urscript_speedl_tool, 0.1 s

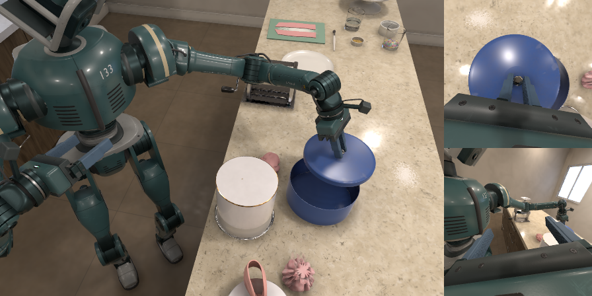R -278 506 471, 52 7 85, 80 -39 -45, 110. L 330 713 633, 36 90 -26, -58 -1 -82, 20. Camera 1779, 0 74 67, 100 1 0

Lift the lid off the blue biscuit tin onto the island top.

speedl(in_tool([0.000, 0.000, 0.000, 0.00, 0.00, 0.00]), a=5) # right
rq_move(0) # right
speedl(in_tool([0.036, -0.242, 0.020, 0.29, 0.00, -0.62]), a=5) # left
rq_move(254) # left
